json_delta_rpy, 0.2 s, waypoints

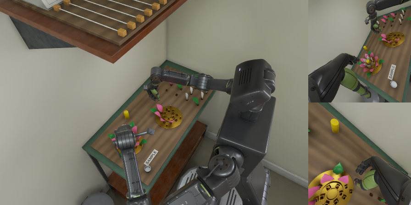R 537 -231 106, -47 5 -88, 86 -18 -47, 18, tips 15 30 125, 24 63 126, 6 63 125, -10 41 65, -22 39 59. L 461 203 310, 0 0 -100, -70 72 0, 96, tips 15 12 123, 21 -106 124, 4 -106 125, -13 -107 122, -28 -104 102. Base. Camera 112 573 1192, 30 -55 -78, -90 -44 -4

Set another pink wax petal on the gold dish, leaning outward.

{"right": {"position": {"x": 7.3, "y": -41.9, "z": 0.2}, "rotation": {"roll": -1.6, "pitch": 1.0, "yaw": 2.3}, "grip": 0.21, "thumb": {"thumb_x": 0.0, "thumb_y": -1.0, "thumb_z": 0.0}, "index": {"index_x": -0.1, "index_y": 0.3, "index_z": 0.1}, "middle": {"middle_x": 0.0, "middle_y": 0.1, "middle_z": 0.0}, "ring": {"ring_x": 0.0, "ring_y": -0.5, "ring_z": 0.3}, "little": {"little_x": 0.4, "little_y": 0.3, "little_z": -1.2}}, "left": {"position": {"x": 0.1, "y": -0.7, "z": 0.1}, "rotation": {"roll": 0.1, "pitch": 0.0, "yaw": 0.6}, "thumb": {"thumb_x": 0.0, "thumb_y": -0.1, "thumb_z": 0.0}}, "base": {"forward": 0.1, "left": 0.1, "turn_left": 0.0}}
